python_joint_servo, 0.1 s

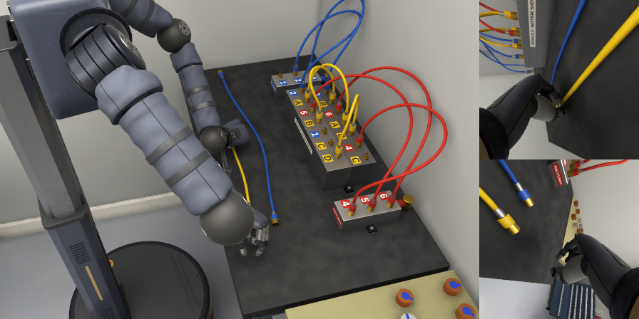R joints 31 51 -98 110 1 -101 97, 290 -354 909, -25 -53 -81, 91 -42 0, 9, tips 15 30 124, 15 64 125, 6 44 74, -10 40 66, -21 39 60. L joints 47 -2 -119 66 17 -97 87, 417 73 864, -1 68 -73, -100 -1 0, 1, tips 15 -35 125, 16 -57 125, 7 -44 68, -10 -41 60, -21 -40 54. Torso joints 939. Base. Camera 9 -914 1888, 28 63 -72, 91 -41 0
right.servo_j([0.545, 0.892, -1.708, 1.917, 0.022, -1.770, 1.698])
right.gripper.move(0.009)
right.move_thumb(0.015, 0.030, 0.124)
right.move_index(0.015, 0.064, 0.125)
right.move_middle(0.006, 0.044, 0.074)
right.move_ring(-0.010, 0.040, 0.066)
right.move_little(-0.021, 0.039, 0.060)
left.servo_j([0.817, -0.036, -2.070, 1.143, 0.305, -1.687, 1.517])
left.gripper.move(0.001)
left.move_thumb(0.015, -0.035, 0.125)
left.move_index(0.016, -0.057, 0.125)
left.move_middle(0.007, -0.044, 0.068)
left.move_ring(-0.010, -0.041, 0.060)
left.move_little(-0.021, -0.040, 0.054)
torso.move(0.939)
base.move(0.000, 0.000, 0.000)

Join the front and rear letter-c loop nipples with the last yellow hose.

right.servo_j([0.546, 0.870, -1.701, 1.910, 0.027, -1.784, 1.692])
right.move_thumb(0.015, 0.029, 0.124)
right.move_index(0.015, 0.065, 0.125)
right.move_little(-0.022, 0.039, 0.060)
left.servo_j([0.839, 0.026, -2.045, 1.247, 0.288, -1.661, 1.561])
left.gripper.move(0.000)
left.move_thumb(0.015, -0.041, 0.123)
left.move_index(0.017, -0.050, 0.123)
left.move_middle(0.007, -0.044, 0.067)
left.move_ring(-0.010, -0.040, 0.061)
